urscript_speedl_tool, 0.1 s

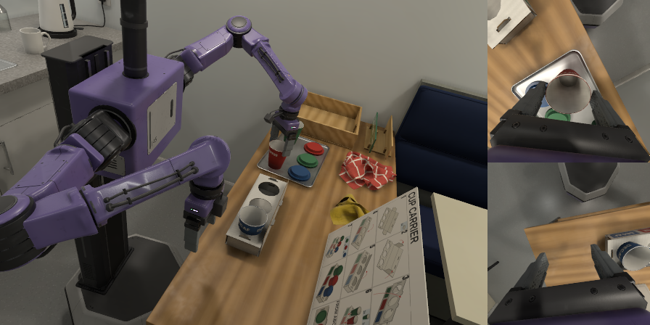R -8 576 523, 0 100 0, 34 0 94, 82. L 235 645 1038, 0 100 0, -42 0 91, 86. Base. Camera 739, 9 58 81, 99 -15 0

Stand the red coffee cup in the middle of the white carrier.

speedl(in_tool([0.000, 0.000, 0.000, 0.00, 0.00, 0.00]), a=5) # right
rq_move(33) # right
speedl(in_tool([0.000, 0.000, 0.000, 0.00, 0.00, 0.00]), a=5) # left
rq_move(31) # left
set_base([0.000, 0.000, 0.00])
